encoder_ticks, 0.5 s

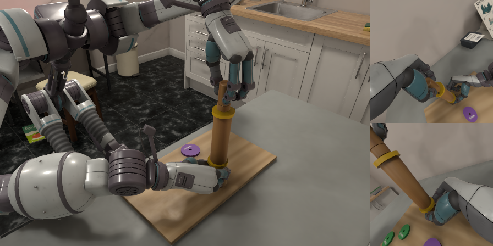R joints 90 43 -53 98 -90 38 -133, 825 -21 883, -15 87 -46, 98 17 0, 11, tips 23 36 153, 25 79 155, 9 56 79. L joints 149 28 -90 92 80 -79 55, 823 -13 1109, -1 2 -100, -98 19 1, 19, tips 21 -38 153, 34 -78 155, 9 -77 154. Torso joints 274. Camera 1158 -514 1411, -56 62 -55, 73 68 2
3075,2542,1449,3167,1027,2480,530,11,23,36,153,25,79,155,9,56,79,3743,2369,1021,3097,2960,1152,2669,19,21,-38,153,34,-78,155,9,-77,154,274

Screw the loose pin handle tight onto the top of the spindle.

3076,2541,1449,3166,1029,2482,530,0,30,66,142,29,49,143,9,56,79,3612,2380,1185,2980,3203,1203,1974,4,24,-68,142,31,-60,149,8,-65,149,273
